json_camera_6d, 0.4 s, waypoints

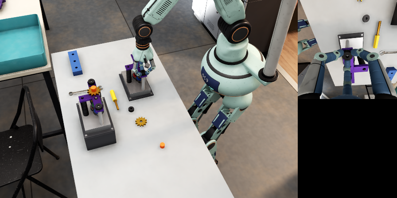R -27 -130 1445, 0 66 75, -96 -22 19, 22, tips 0 -19 146, 17 9 146, -16 9 146. Base. Camera 1147, 1 -67 -75
{"arm": {"position": [-0.027, -0.130, 1.445], "rotation": [-0.294, 0.714, -0.635, -0.956, -0.223, 0.192], "gripper": 0.022, "thumb": [0.000, -0.019, 0.146], "index": [0.017, 0.009, 0.146], "middle": [-0.016, 0.009, 0.146]}, "base": [0.000, 0.000, 0.000]}

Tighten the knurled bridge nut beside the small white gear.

{"arm": {"position": [-0.029, -0.130, 1.445], "rotation": [-0.928, 0.271, -0.254, -0.372, -0.693, 0.617], "gripper": 0.007, "thumb": [0.000, -0.006, 0.140], "index": [0.000, 0.002, 0.138], "middle": [0.000, 0.000, 0.137]}, "base": [0.000, 0.000, 0.000]}
